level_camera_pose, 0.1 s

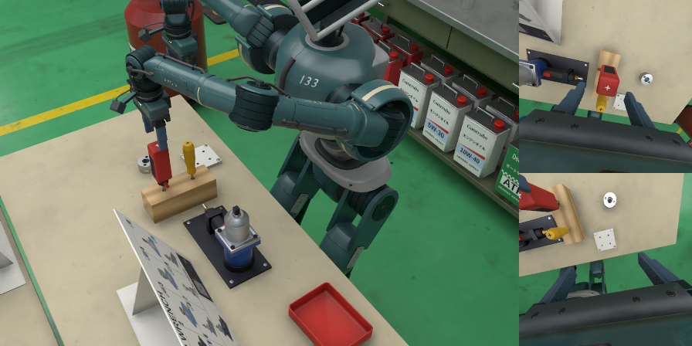R -205 858 1302, 0 100 0, -53 0 85, 110. L -257 904 1107, 1 100 0, -52 0 85, 70. Base. Camera 1163, 0 68 73, 100 1 0
R449714576500600500447500585110 L436726527501600500448500585070 B500500500

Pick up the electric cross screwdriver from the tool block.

R449715576 L435732527501600501448500585070
